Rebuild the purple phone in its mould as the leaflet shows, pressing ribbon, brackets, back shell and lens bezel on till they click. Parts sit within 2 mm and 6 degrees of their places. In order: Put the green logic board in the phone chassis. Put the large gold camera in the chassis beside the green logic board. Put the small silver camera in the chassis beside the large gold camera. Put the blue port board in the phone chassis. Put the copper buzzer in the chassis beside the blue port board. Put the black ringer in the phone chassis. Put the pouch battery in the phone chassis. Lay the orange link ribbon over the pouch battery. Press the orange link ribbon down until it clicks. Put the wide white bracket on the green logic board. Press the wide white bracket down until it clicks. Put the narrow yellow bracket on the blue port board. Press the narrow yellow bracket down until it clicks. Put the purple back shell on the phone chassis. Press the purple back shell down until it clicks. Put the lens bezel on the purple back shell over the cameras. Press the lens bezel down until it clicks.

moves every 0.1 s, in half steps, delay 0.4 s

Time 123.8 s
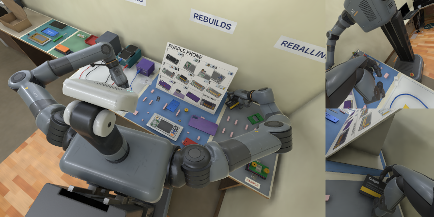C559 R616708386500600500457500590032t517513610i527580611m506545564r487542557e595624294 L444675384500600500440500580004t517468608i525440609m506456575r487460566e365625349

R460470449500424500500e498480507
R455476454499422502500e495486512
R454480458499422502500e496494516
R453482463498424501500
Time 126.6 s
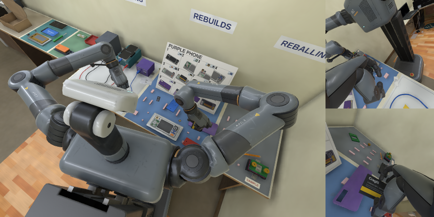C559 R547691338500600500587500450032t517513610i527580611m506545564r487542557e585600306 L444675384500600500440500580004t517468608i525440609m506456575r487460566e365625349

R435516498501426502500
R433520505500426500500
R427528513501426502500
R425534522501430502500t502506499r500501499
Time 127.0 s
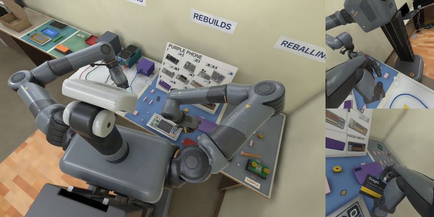C559 R534693335500600499600500506032t517513610i527580611m506545564r487542557e578598316 L444675384500600500440500580004t517468608i525440609m506456575r487460566e365625349

R441534528500450500500
R460530529500472500500
R479520522501488502500
R491510513501496502500
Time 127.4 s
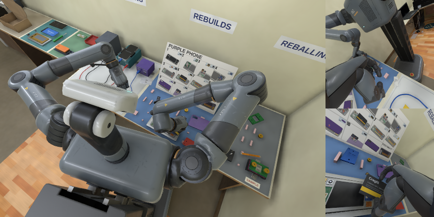C559 R518698336500600500581500559032t517513610i527580611m506545564r487542557e568598325 L444675384500600500440500580004t517468608i525440609m506456575r487460566e365625349

R498504507
hold
hold
hold
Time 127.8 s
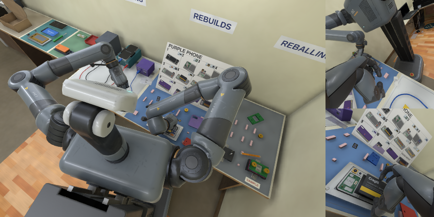C559 R508704342501600500563500578033t518513610i527580611m506545564r486543556e561602332 L444675384500600500440500580004t517468608i525440609m506456575r487460566e365625349

hold
R500504500500498500500
R498508499
R498510499500498500500
R498510499500498500500
hold
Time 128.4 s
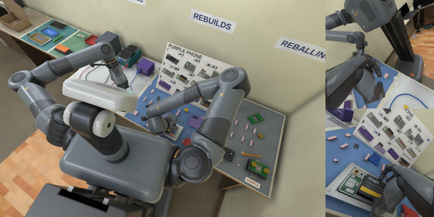C559 R508705343500600500563500578033t518513610i527580611m506545564r486543556e561602332 L444675384500600500440500580004t517468608i525440609m506456575r487460566e365625349

R500502500
hold
hold
hold
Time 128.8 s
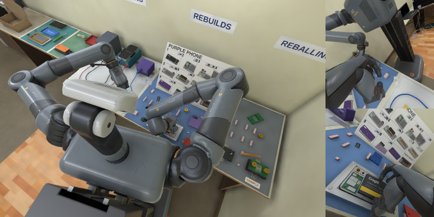C559 R508707343500600500561500579033t518513610i527580611m506545564r486543556e560603333 L444675384500600500440500580004t517468608i525440609m506456575r487460566e365625349

hold
hold
R500502500
hold
R500502500
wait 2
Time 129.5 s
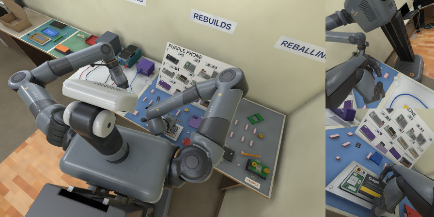C559 R507707343500600500561500579033t518513610i527580611m506545564r486543556e560604333 L444675384500600500440500580004t517468608i525440609m506456575r487460566e365625349

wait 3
R502498499
hold
R502500499
hold
hold
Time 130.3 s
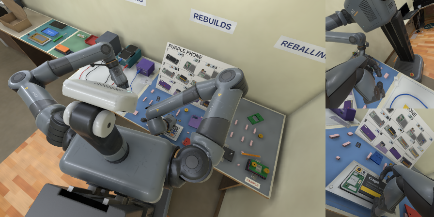C559 R507708343500600500561500579033t518513610i527580611m506545564r486543556e560604333 L444675384500600500440500580004t517468608i525440609m506456575r487460566e365625349

R500502500
R500504500
hold
R502504499
